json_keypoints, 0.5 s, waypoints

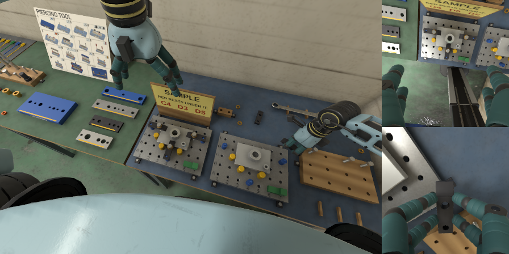R 412 -356 80, 1 -1 -100, 76 -65 1, 18, tips 18 -17 129, 19 16 129, -19 17 129, -19 -17 130. L 363 142 396, 0 0 -100, 0 -100 0, 112, tips 19 66 131, 19 -66 131, -19 -66 131, -19 66 131. Base. Camera 119 9 654, 48 7 -87, 15 -99 0
{"right": {"points": [410.7, -355.5, 199.6, 398.0, -344.1, 79.3, 426.6, -368.4, 79.9], "thumb": [18.5, -17.4, 129.0], "index": [18.6, 16.4, 129.3], "middle": [-18.6, 16.8, 129.5], "ring": [-18.6, -16.9, 129.6]}, "left": {"points": [363.1, 141.6, 515.9, 362.7, 75.7, 396.0, 362.6, 207.4, 395.9], "thumb": [18.6, 66.1, 131.0], "index": [18.6, -66.1, 131.0], "middle": [-18.6, -66.1, 131.0], "ring": [-18.6, 66.1, 131.0]}, "base": [0.0, 0.0, 0.000]}

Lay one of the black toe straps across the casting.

{"right": {"points": [359.9, -300.2, 201.2, 348.1, -299.1, 81.2, 370.9, -302.3, 81.2], "thumb": [18.5, 0.8, 120.5], "index": [18.6, -12.0, 114.3], "middle": [-18.6, -12.3, 114.4], "ring": [-18.6, 13.1, 113.8]}, "left": {"points": [362.7, 141.7, 516.0, 362.6, 76.2, 395.8, 362.4, 207.9, 396.1]}, "base": [0.0, -0.5, 0.000]}
